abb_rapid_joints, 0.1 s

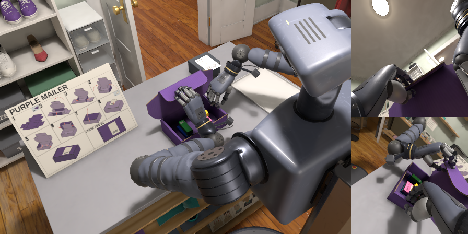R joints 50 36 -55 87 90 -75 -58, 515 -112 82, 1 2 -100, -9 100 2, 12, tips 16 40 121, 21 66 125, 4 68 123, -13 67 122, -28 69 109. L joints 49 21 -100 95 -74 -99 106, 553 42 194, 99 9 -6, -6 -1 -100, 15, tips 15 -34 124, 22 -63 126, 4 -64 126, -13 -63 123, -28 -58 109. Torso joints 777. Base. Camera -218 448 988, 62 -29 -73, -50 -86 -8
T_ROB_R: MoveAbsJ [50.5,35.7,-54.9,87.2,89.8,-74.8,-57.9], vmax, fine, tool0;
T_ROB_R: g_MoveTo 11.7;
T_ROB_R: Set_thumb [16.3,40.2,120.6];
T_ROB_R: Set_index [20.9,66.3,124.5];
T_ROB_R: Set_middle [3.8,67.6,123.4];
T_ROB_R: Set_ring [-12.9,66.7,121.8];
T_ROB_R: Set_little [-28.1,68.7,109.4];
T_ROB_L: MoveAbsJ [49.5,21.0,-99.6,94.7,-73.9,-99.0,105.7], vmax, fine, tool0;
T_ROB_L: g_MoveTo 14.7;
T_ROB_L: Set_thumb [15.1,-33.8,124.3];
T_ROB_L: Set_index [22.2,-63.4,126.4];
T_ROB_L: Set_middle [3.8,-63.6,126.2];
T_ROB_L: Set_ring [-13.2,-62.6,123.1];
T_ROB_L: Set_little [-27.9,-58.1,109.1];
Set_torso [776.5];
Set_base [0.0,0.0,0.0];

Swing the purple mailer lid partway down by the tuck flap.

T_ROB_R: MoveAbsJ [50.3,35.6,-55.5,86.3,89.1,-75.0,-58.2], vmax, fine, tool0;
T_ROB_R: g_MoveTo 29.0;
T_ROB_R: Set_thumb [15.3,24.7,124.6];
T_ROB_R: Set_index [20.9,69.4,125.4];
T_ROB_R: Set_middle [3.8,68.7,125.3];
T_ROB_R: Set_ring [-12.9,69.3,121.8];
T_ROB_R: Set_little [-27.0,70.8,109.4];
T_ROB_L: MoveAbsJ [49.5,21.0,-99.6,94.3,-73.5,-98.6,105.9], vmax, fine, tool0;
T_ROB_L: g_MoveTo 32.4;
T_ROB_L: Set_thumb [15.2,-25.9,124.2];
T_ROB_L: Set_index [21.3,-73.4,124.4];
T_ROB_L: Set_middle [3.8,-73.6,124.2];
T_ROB_L: Set_ring [-12.2,-72.6,121.1];
T_ROB_L: Set_little [-28.0,-70.4,109.3];
Set_base [-0.1,0.0,0.0];
